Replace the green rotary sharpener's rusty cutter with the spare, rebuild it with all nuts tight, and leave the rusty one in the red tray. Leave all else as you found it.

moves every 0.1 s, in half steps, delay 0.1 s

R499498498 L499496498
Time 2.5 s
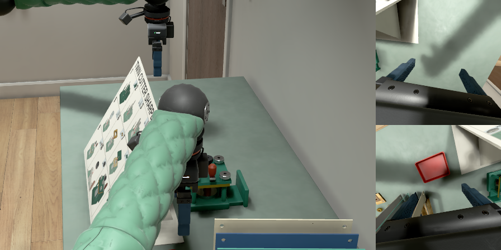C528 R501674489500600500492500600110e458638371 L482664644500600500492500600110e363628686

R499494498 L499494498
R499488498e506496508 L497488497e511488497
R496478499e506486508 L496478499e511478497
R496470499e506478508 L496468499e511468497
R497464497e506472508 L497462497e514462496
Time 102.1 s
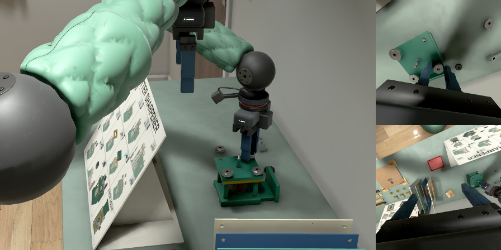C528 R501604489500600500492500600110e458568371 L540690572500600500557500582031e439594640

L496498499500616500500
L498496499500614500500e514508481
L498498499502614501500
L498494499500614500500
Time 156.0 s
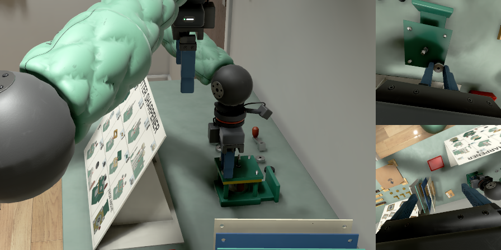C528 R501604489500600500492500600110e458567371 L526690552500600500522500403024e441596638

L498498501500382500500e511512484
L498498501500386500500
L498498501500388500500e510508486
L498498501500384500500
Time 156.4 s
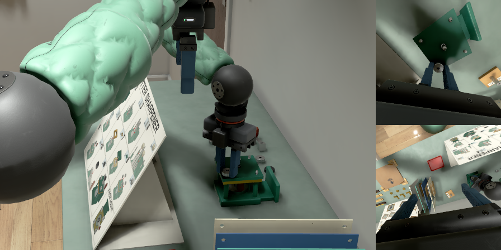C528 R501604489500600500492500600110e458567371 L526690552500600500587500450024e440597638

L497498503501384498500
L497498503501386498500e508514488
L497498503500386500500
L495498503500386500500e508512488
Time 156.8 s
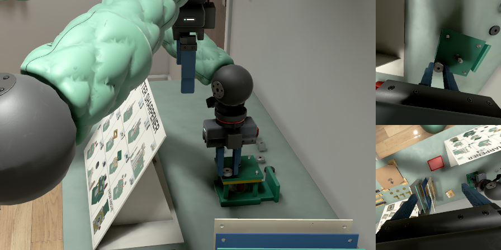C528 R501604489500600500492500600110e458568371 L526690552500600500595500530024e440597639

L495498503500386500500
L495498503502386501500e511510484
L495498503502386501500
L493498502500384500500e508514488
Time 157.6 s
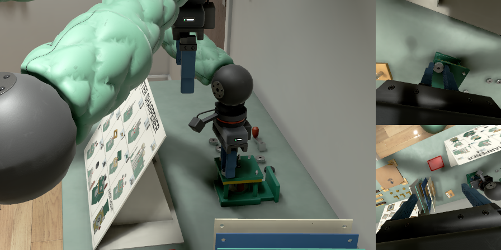C528 R501604489500600500492500600110e458567371 L527690552500600500465500594024e440599639

L494498500500384500500
L494498498500386500500
L494498498500384500510e508518486
L494498498500412500508
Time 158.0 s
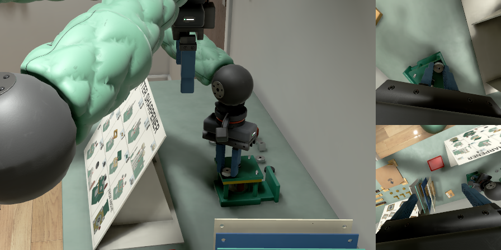C528 R501604489500600500492500600110e458568371 L526690552500600501408500538024e440600639

L496498499500458500500
hold
hold
L497496497500528500500
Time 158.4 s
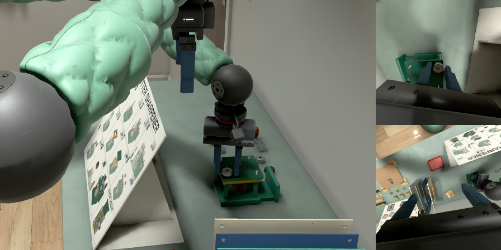C528 R501604489500600500492500600110e458567371 L526690552500600501401500510032e440600639

L496496499500572500500e510504486
L498496499500606500500
L498496499500614500500e510502486
L498496499500616500500
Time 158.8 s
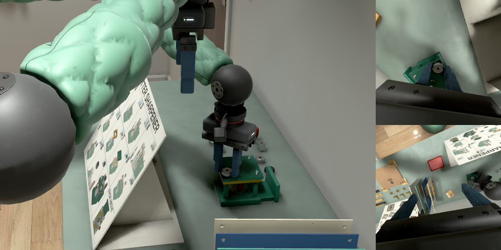C528 R501604489500600500492500600110e458568371 L526690552500600501414500550032e440600639

L498496499500616500500e511504484
L498498499499616502500
L498498499500612500500e510500486
L498498499500614500500
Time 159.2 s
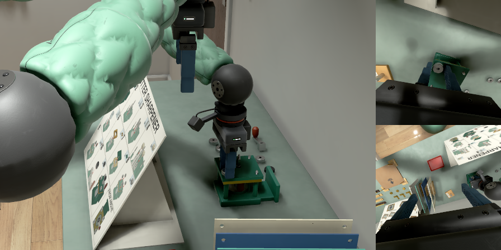C528 R501604489500600500492500600110e458567371 L526690552500600500488500599032e440599639

L498494499500616500500
L498496499502614501500e511502484
L496498499500616500500
L498496499500616500500e511504484
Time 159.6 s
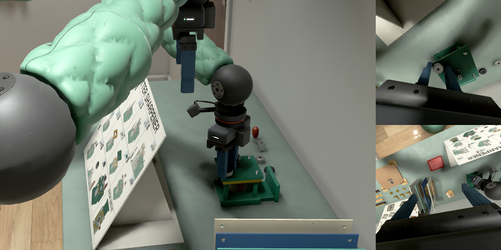C528 R501604489500600500492500600110e458568371 L526690552500600500556500583032e440598639

L498498501500614500500
L498496499500616500500e511506484
L496500499502614501500
L498496499500616500500e511504484
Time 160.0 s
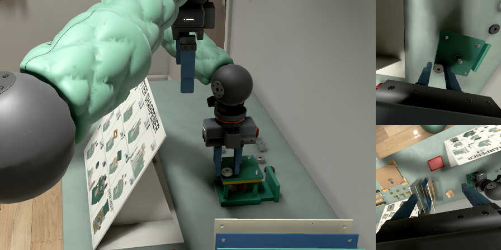C528 R501604489500600500492500600110e458567371 L526690552500600500599500517032e440597639

L498498499500616500500
L498496499500614500500e510500486
L496498499500614500500
L498494499500614500500e511508484
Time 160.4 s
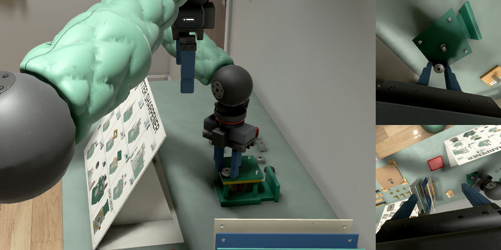C528 R501604489500600500492500600110e458567371 L526691552500600500573500431032e440596638

L500494500500614500500
L498496499500612500500e511504484
L496500501500614500500
L498496499500596500486
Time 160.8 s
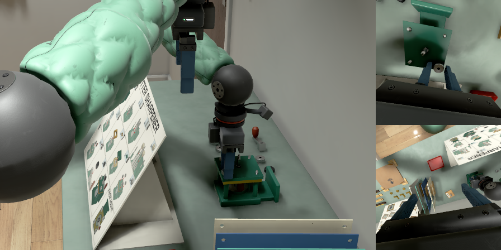C528 R501604489500600500492500600110e458567371 L526690552500600500500500400032e441596638

L498496499500552500500e511508484
hold
L498496499
hold
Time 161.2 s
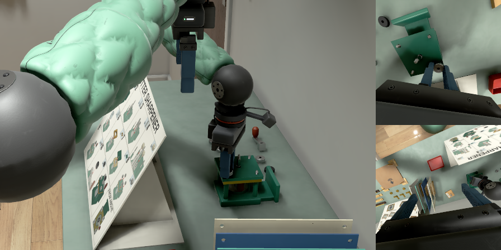C528 R501604489500600500492500600110e458567371 L526690552500600500467500406023e441595638

L498496499500500500492
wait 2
L498496499501454498500
L498496499501408498500e507508490
L498496499500386500500
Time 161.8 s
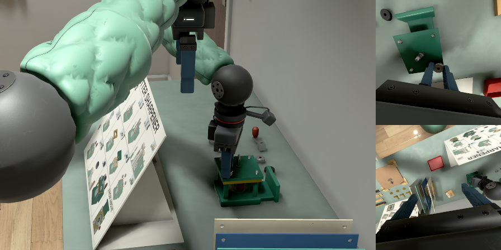C528 R501604489500600500492500600110e458567371 L526690552500600501478501403023e441596638

L498496499500384500500
L498496499501384498500e508512488
L498496501501384498500
L498496501501384498500e508508488
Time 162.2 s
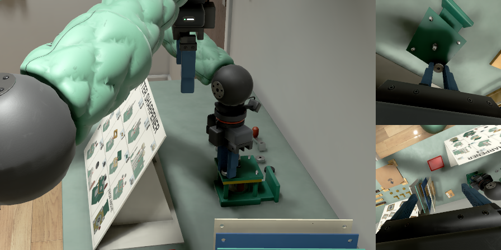C528 R501604489500600500492500600110e458568371 L526690552500600500563500423023e441596638

L498496501500384500500
L498496501500384500500e508512488
L498496501500386500500
L498496501500384500500e508510488
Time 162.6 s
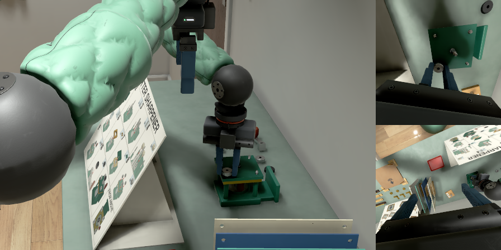C528 R501604489500600500492500600110e458567371 L526690552500600500599500483023e440597638

L495496503500386500500
L495496503500386500500e507506490
L495496503500384500500
L496496501502384501500
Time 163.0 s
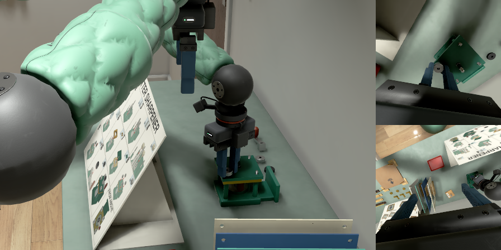C528 R501604489500600500492500600110e458567371 L526690552500600500573500568023e440597639

L496496501502382501500e508516486
L496496501500384500500e508508488
L494496500500386500500
L494496500500384500500e508514488
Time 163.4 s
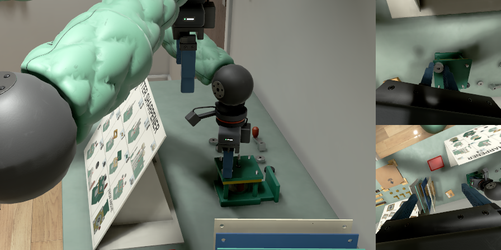C528 R501604489500600500492500600110e458567371 L526690552500600500509500600023e440598639

L494496500500386500500
L494496500500384500500e508512488
L494496498500384500500
L494496498500384500500e508512488
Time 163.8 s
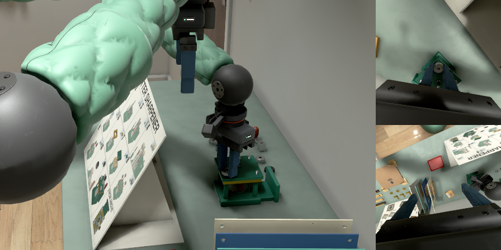C528 R501604489500600500492500600110e458567371 L526690552500600500426500568023e440599639

L496496499500384500500
L496496499500386500500e508512488
L496496499500422500500
L496494499500464500500
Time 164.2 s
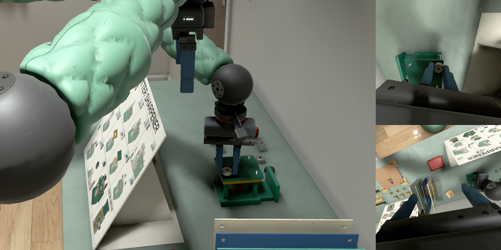C528 R501604489500600500492500600110e458568371 L526690552500600501400500494023e440600639

L498492499
hold
hold
hold
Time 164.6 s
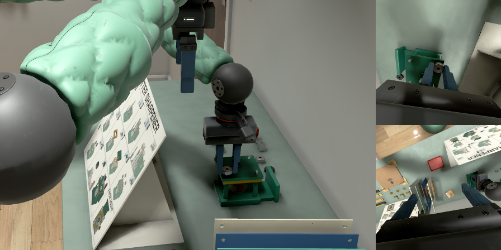C528 R501604489500600500492500600110e458568371 L526689552500600501401500487023e440600639

L499482498
L498464499
L500442508500506500500
L501430523500514500500e496476507
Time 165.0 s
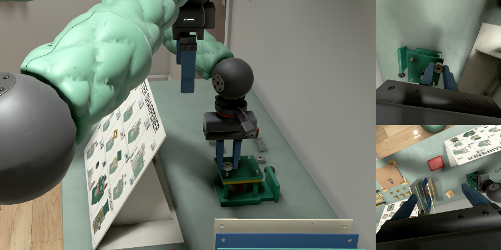C528 R501604489500600500492500600110e458568371 L526686552500600501401500488023e439599640

L508444557500530500500e486478519
L514472586500546500500e480490525
L517500603500556500500e477508527
L518514608500560500500e478516525
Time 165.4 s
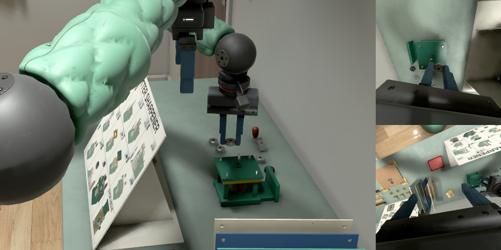C528 R501604489500600500492500600110e458568371 L529676565500600500401500513023e435593645

L517524603500558500500e485520516
L519532604502558501500e483524516
L517532597502556501500e486522511
L516536599500556500500e494526505
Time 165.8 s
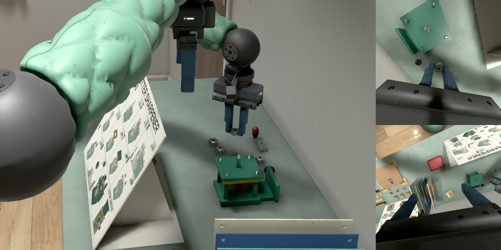C528 R501604489500600500492500600110e458567371 L532681584500600500412500547023e429595652

L518534601500556500500
L516538599501556498500
L517540597501556498500
L516544594502552499500e509530490
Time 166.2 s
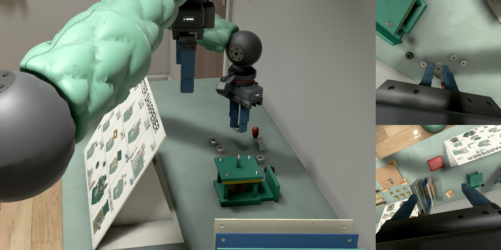C528 R501604489500600500492500600110e458567371 L537691608500600500441500581023e424599656

L512554572502542501500e514532481
L510564551502530501500e518540474
L503562524501516498500e523542473
L500554508501506498500
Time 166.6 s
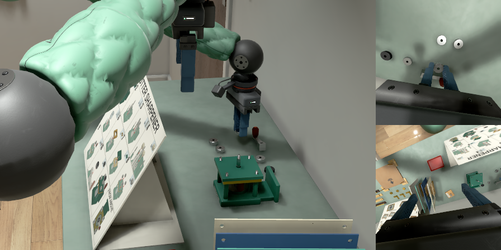C528 R501604489500600500492500600110e458567371 L539703622499600500465500594023e423604656

L498532499
L499520498500500500510
hold
hold
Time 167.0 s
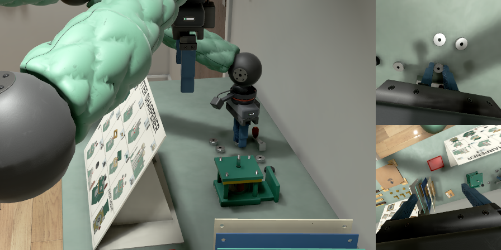C528 R501604489500600500492500600110e458568371 L539710622500600500466500594023e424609655

hold
hold
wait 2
L496478499
L497456495500500500505
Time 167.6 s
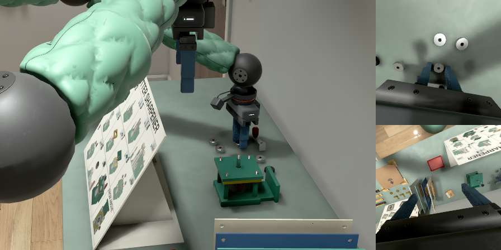C528 R501604489500600500492500600110e458568371 L539711622500600500466500594033e424609655

L496428484500502500500
L496414465500504500517e511470493
L491416439500506500500e519468487
L490432414500506500514e528476477
